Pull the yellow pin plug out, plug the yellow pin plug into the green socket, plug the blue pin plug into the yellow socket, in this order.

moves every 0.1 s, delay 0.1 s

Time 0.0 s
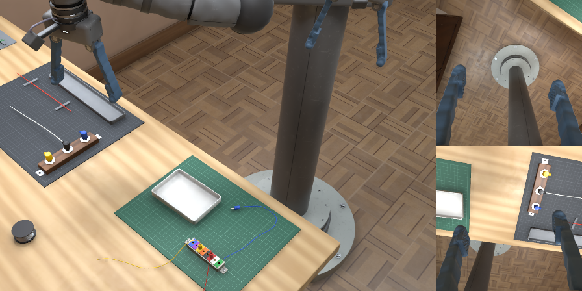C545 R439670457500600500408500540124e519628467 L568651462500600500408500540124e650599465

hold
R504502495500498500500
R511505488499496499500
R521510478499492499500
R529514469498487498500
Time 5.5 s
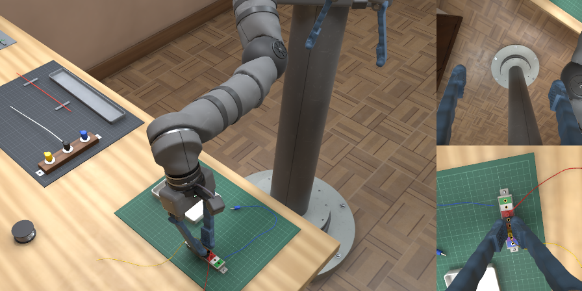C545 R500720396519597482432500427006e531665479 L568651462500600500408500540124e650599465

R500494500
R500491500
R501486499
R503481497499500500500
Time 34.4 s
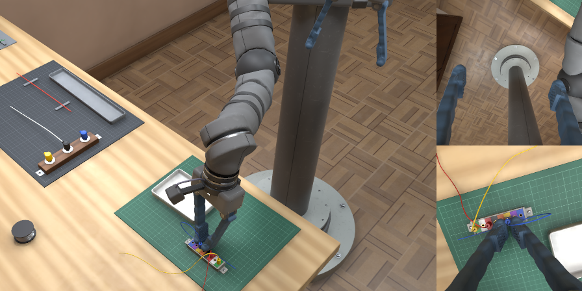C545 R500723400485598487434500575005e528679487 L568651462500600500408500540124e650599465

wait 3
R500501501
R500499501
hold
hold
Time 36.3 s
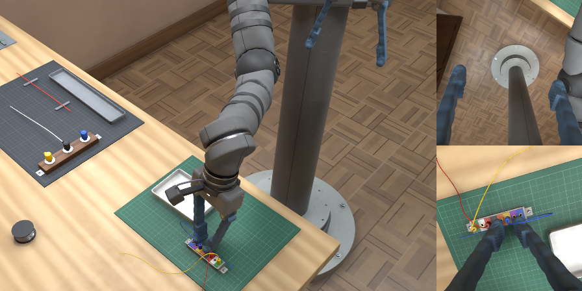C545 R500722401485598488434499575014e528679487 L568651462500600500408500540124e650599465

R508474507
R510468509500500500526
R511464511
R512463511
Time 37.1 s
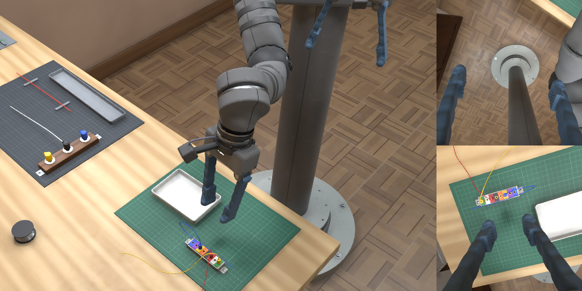C545 R507701407485598487434500575040e536676487 L568651462500600500408500540124e650599465

hold
R501495502
hold
R500500500
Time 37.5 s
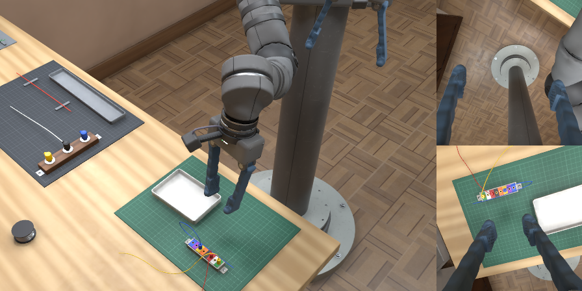C545 R508698408485598487434500575040e538675486 L568651462500600500408500540124e650599465

hold
hold
hold
hold
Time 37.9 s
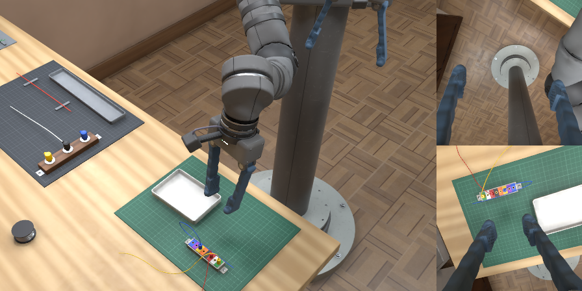C545 R508698408485598488434500575040e538675486 L568651462500600500408500540124e650599465

hold
hold
hold
hold
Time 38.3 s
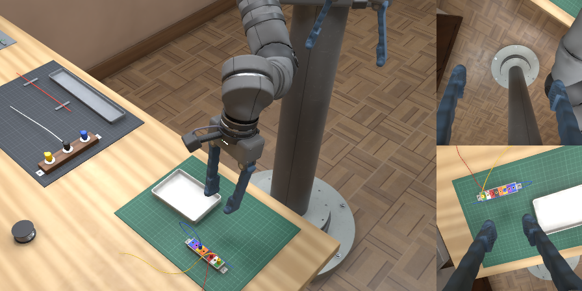C545 R508698408485598488434500575040e538675486 L568651462500600500408500540124e650599465

hold
hold
hold
hold
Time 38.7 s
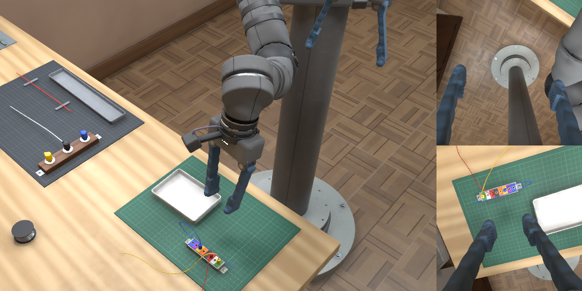C545 R508698408485598488434500575040e538675486 L568651462500600500408500540124e650599465

done
